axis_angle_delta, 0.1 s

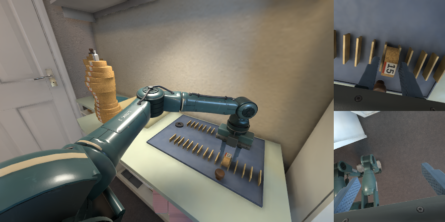R 301 -358 222, 0 0 -100, 0 -100 0, 110. L 530 121 56, -1 1 -100, 9 -100 -1, 36. Base. Head 42 26. Camera 98 62 429, 67 60 -44, 67 -74 0

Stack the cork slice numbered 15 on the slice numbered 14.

right position: 0.0 0.0 0.0
left position: 0.0 0.0 -0.2; rotation: -0.46 -0.87 -0.19 0.1
head: -0.1 0.0
